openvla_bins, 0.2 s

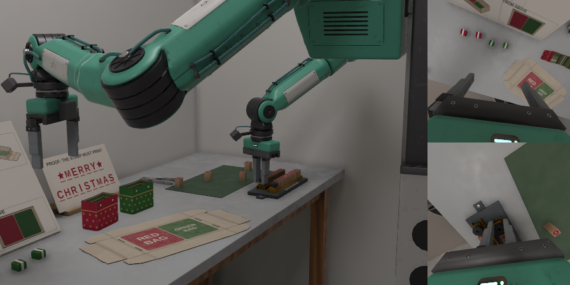R 141 110 1771, 1 98 19, -65 -14 75, 21. L -319 27 1195, 1 98 19, 35 -18 92, 110. Base. Camera 486, -1 -98 -19

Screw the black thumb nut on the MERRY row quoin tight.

127 128 129 128 179 140 73 128 128 128 128 128 128 255 128 128 128
